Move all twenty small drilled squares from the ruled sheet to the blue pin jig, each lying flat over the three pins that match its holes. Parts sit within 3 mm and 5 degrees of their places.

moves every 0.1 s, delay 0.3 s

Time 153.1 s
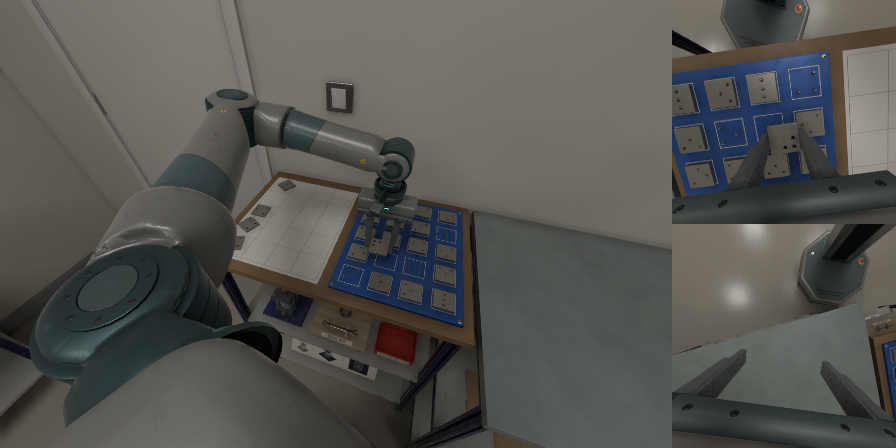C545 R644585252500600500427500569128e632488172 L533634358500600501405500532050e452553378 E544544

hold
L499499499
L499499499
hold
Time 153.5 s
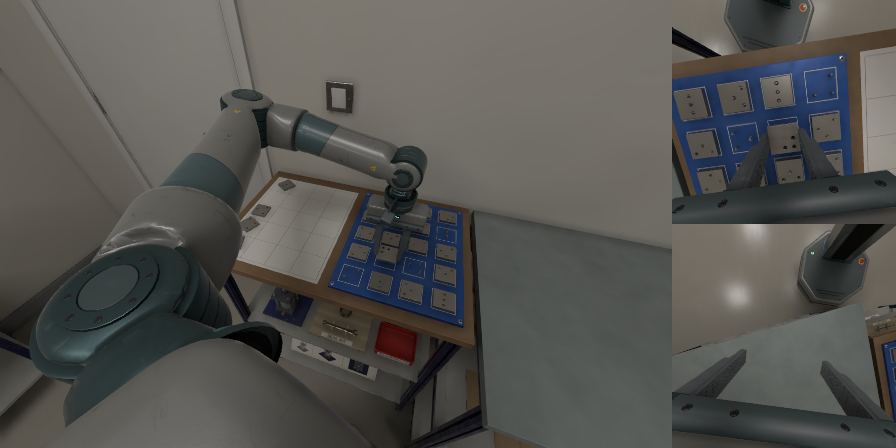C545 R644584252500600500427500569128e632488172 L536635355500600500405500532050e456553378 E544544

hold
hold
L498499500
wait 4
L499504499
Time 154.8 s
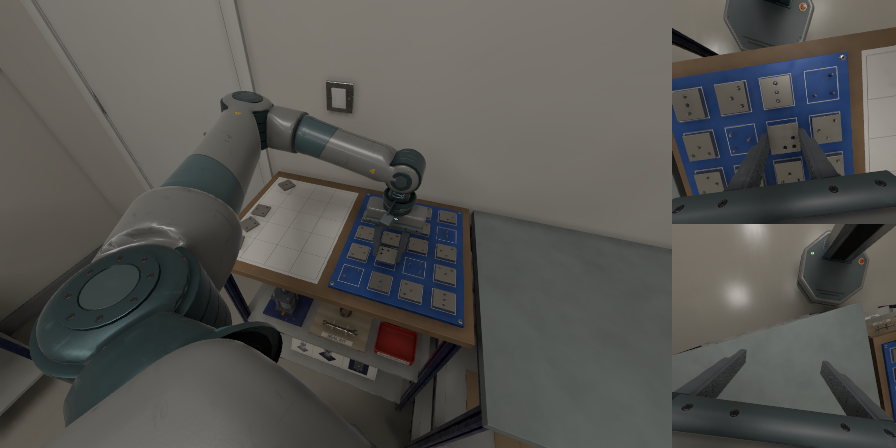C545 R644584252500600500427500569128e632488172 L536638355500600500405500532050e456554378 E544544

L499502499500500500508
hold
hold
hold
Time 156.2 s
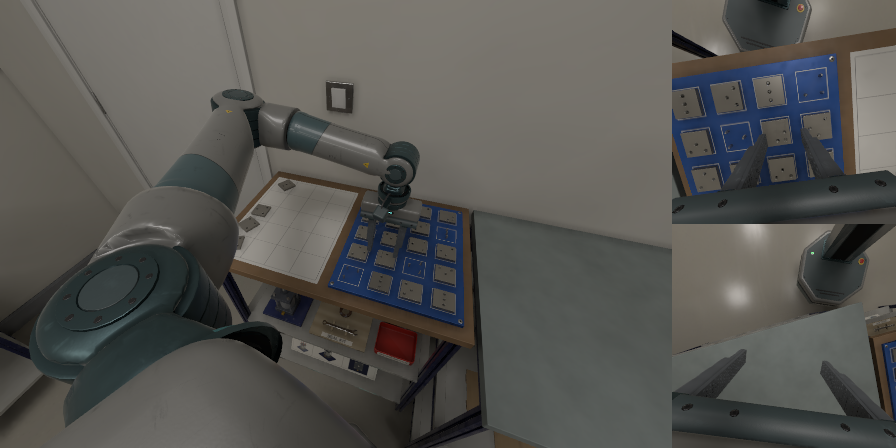C545 R644584252500600500427500569128e632488172 L530632359500600501405500532058e445552377 E544544

L442499530
L442499531
L443498531
L443499531
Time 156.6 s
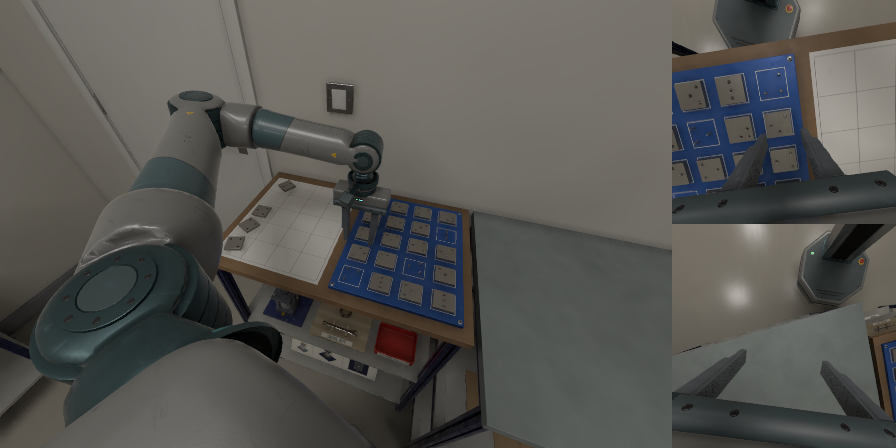C545 R644585252500600500427500569128e633489172 L512632369501600500405501532058e425552372 E544544

L443499530
L442499531
L442499530501499501500
L442499531
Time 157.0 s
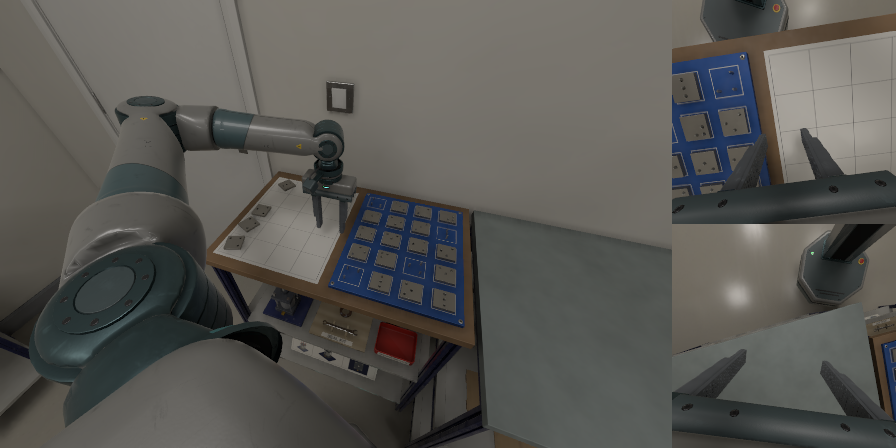C545 R644584252500600500427500569128e633489172 L493631380501600500405501532058e407553364 E544544

L443499531
L443501531
L443502530
L443504530500499500500
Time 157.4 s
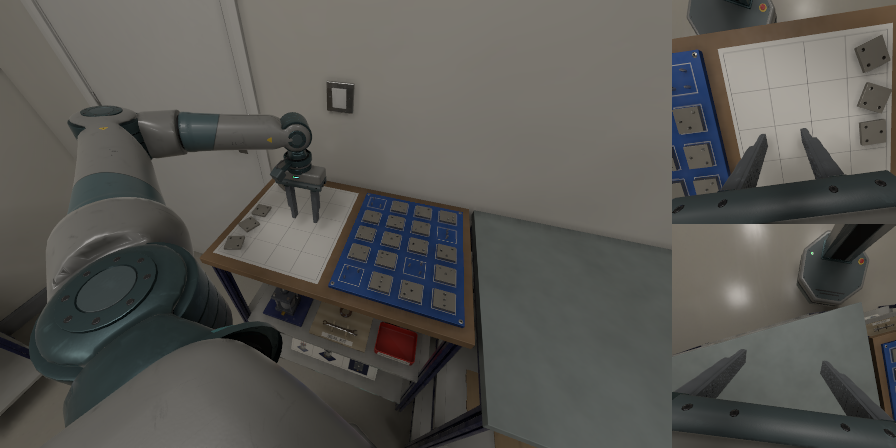C545 R645584252500600500427500569128e633489172 L474631390501600500405501531058e395554355 E544544

L443505530
L448507527
L455509523
L467509518
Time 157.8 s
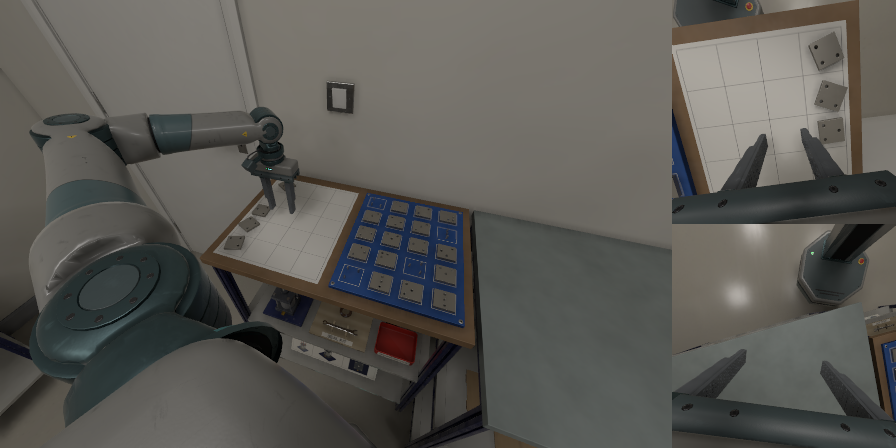C545 R645584252500600500427500569128e633489172 L455633401501600500405501530058e387554348 E544544

L477508512
L488504506
L494501502
hold
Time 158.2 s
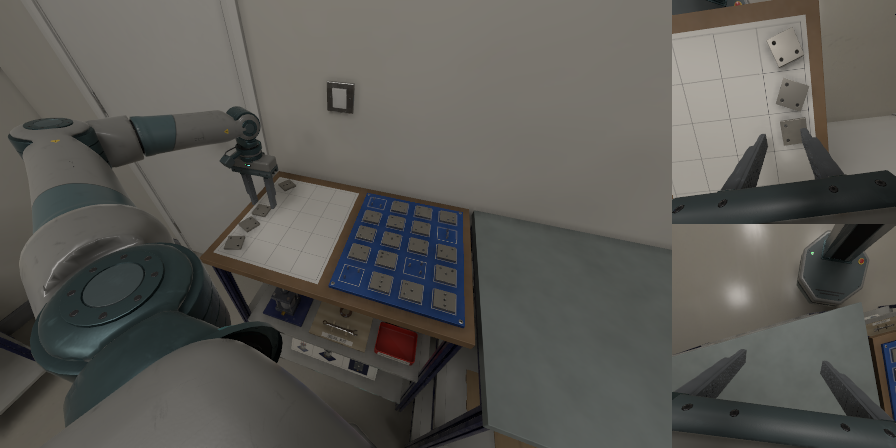C545 R645584252500600500427500569128e633489172 L440636409501600499405501530058e385554346 E544544

hold
hold
hold
hold
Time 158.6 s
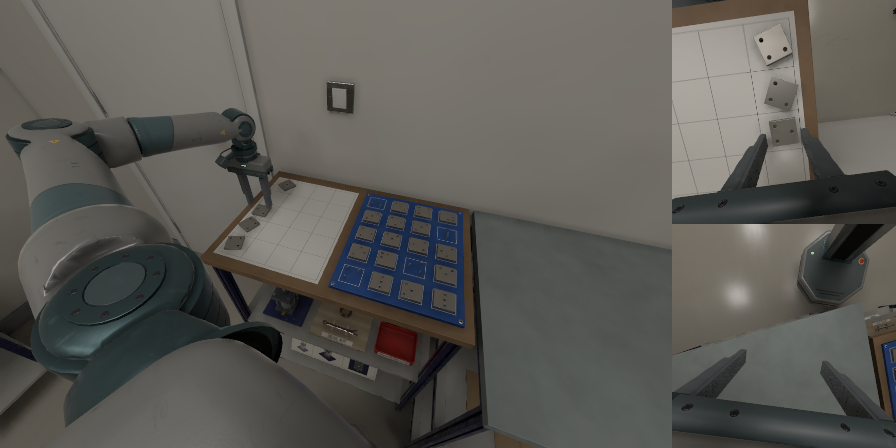C545 R645584252500600500427500569128e633489172 L438637410501600500405501530058e384554345 E544544

L501499498
hold
L501498498
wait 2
L500506498500499500500
L500513498
L500517498
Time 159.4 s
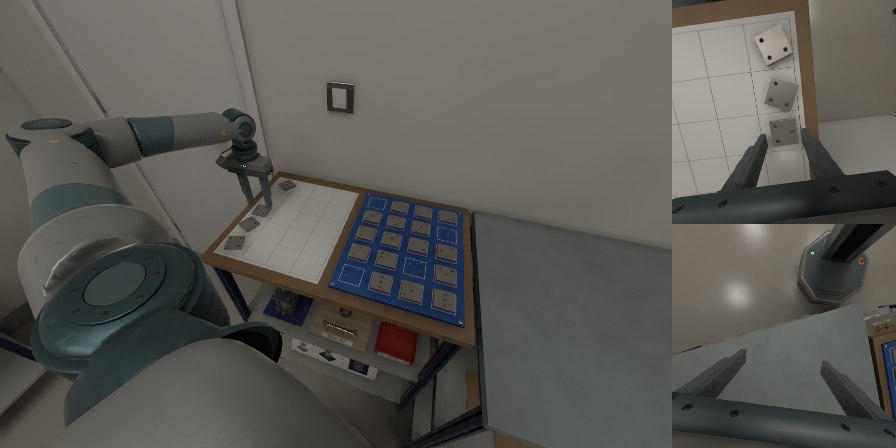C545 R645584252500600500427500569128e633489172 L438637410501600500405501530058e384554345 E544544

L500515499
L500510499
L500506499
hold
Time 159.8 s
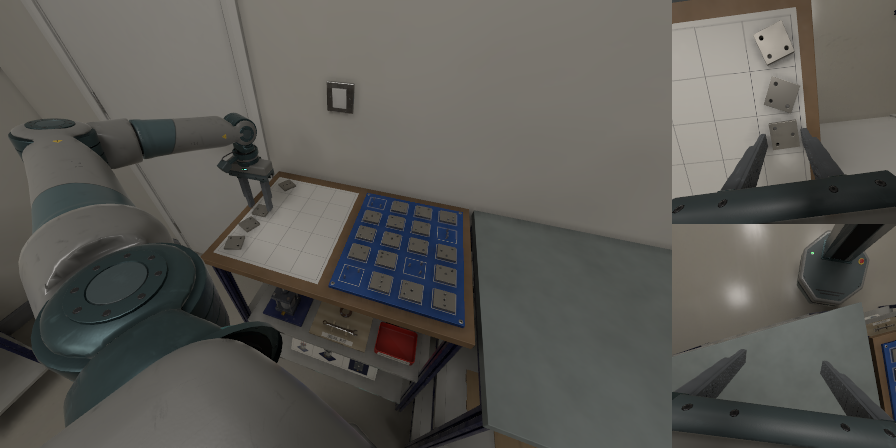C545 R645584252500600500427500569128e633489172 L438642410501600500404501529058e385554346 E544544

hold
hold
L500499499501500500482
hold
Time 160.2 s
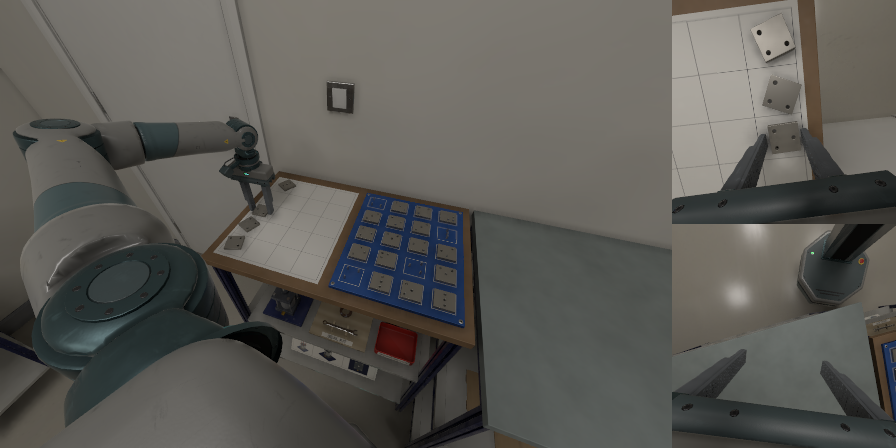C545 R645584252500600500427500569128e633489172 L438644410501600500404501529058e385555346 E544544

hold
hold
hold
hold
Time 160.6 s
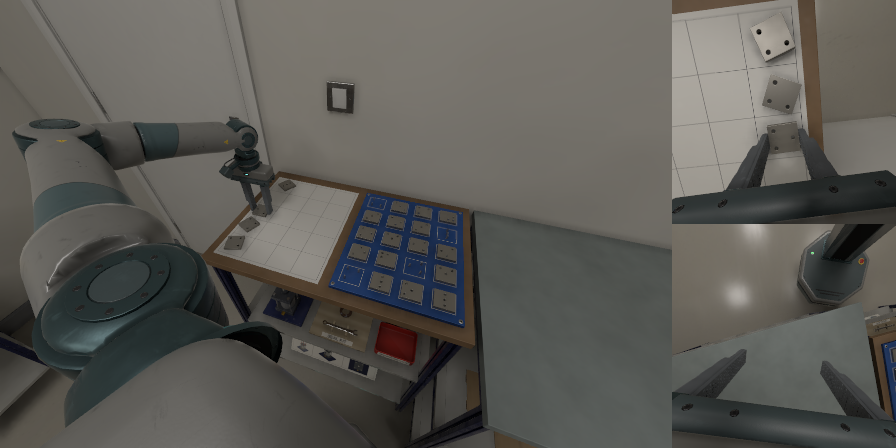C545 R645584252500600500427500569128e633489172 L438644410501600500404501529050e385555346 E544544

L500491498
L502484498
L508475494
L518472489
L531473482
L543477477
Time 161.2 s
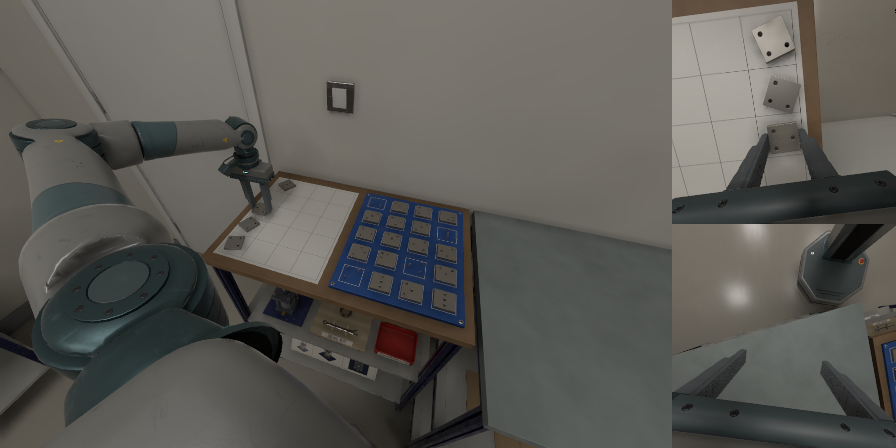C545 R645584252500600500427500569128e633489172 L439640410501600501404500529050e384554345 E544544

L553483472
L558488469
L560493467499501500500
L561496466
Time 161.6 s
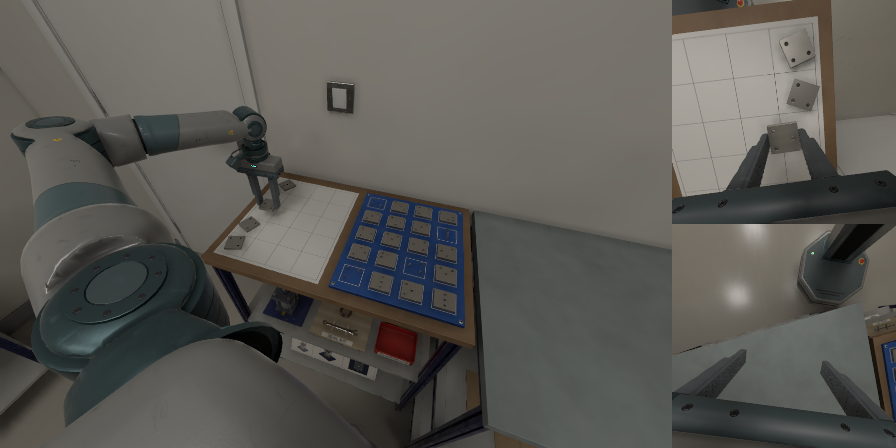C545 R645584252500600500427500569128e633489172 L452632403500600501404500529050e387554348 E544544

L562498466
L562498466e537501528
L562498466e541500529
L561498466e544500528
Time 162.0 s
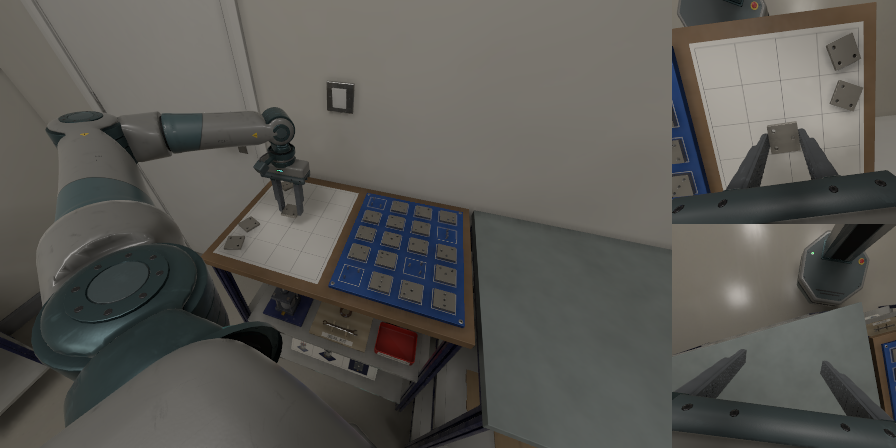C545 R645584252500600500427500569128e633489172 L472631392500600501405500530050e396555356 E544544

L561499466500501500500e548502528
L561498466e552503527
L561498466e557502526
L561498467e561500524
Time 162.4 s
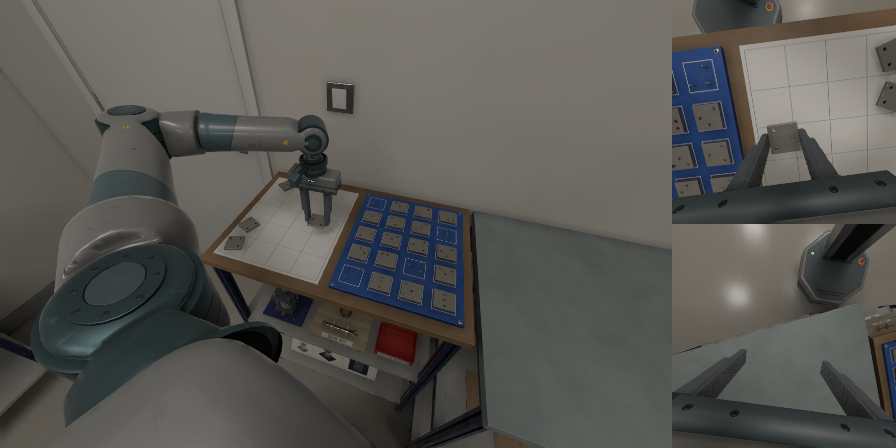C545 R645585252500600500427500569128e633489172 L493631382500600501405500530050e410555365 E544544

L561499467
L562498467500501499500
L562498466
L561499466
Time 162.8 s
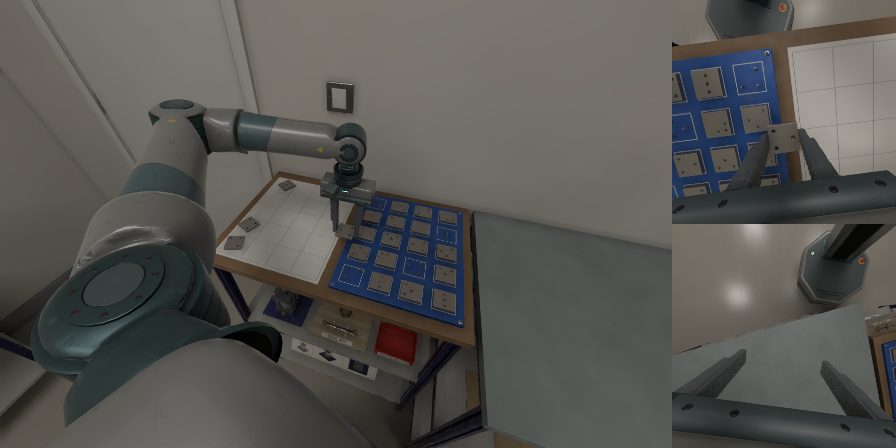C545 R644585252500600500427500569128e633489172 L514631371499600501405499531050e429555374 E544544

L561500466
L560502467e569503504
L555505470e565505500
L547507474e554506498
